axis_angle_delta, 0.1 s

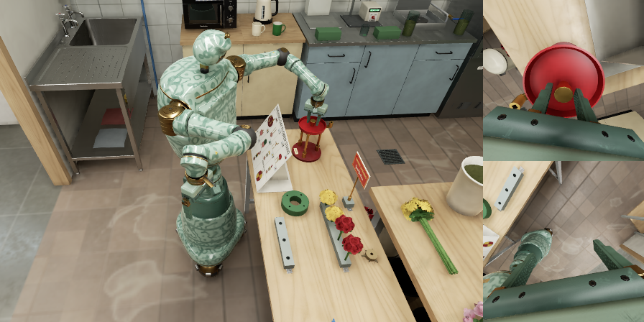R 332 -485 1242, 0 0 -100, 0 -100 0, 110. L 433 425 1025, 0 3 -100, -100 0 0, 41. Base. Camera 782 -1029 2118, -34 63 -70, 87 49 2

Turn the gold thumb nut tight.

right position: 0.0 0.0 0.0
left position: 0.0 0.0 0.0; rotation: -0.01 -0.02 1.00 27.0
base: 0.0 0.0 0.0
